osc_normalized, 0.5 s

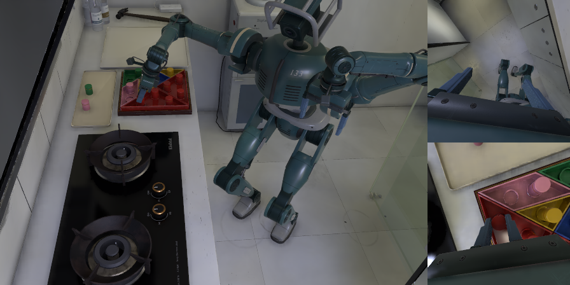R 391 -467 64, 23 -28 -93, -77 -64 0, 29. L 329 256 294, 0 0 -100, 0 -100 0, 110. Base. Camera 1269 536 1021, -61 -43 -67, -62 78 6

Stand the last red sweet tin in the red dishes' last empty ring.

[0.000, 0.000, -0.057, 0.000, 0.000, 0.000, 0.53, 0.000, 0.000, 0.000, 0.000, 0.000, 0.000, -1.00, 0.000, 0.000, 0.000]
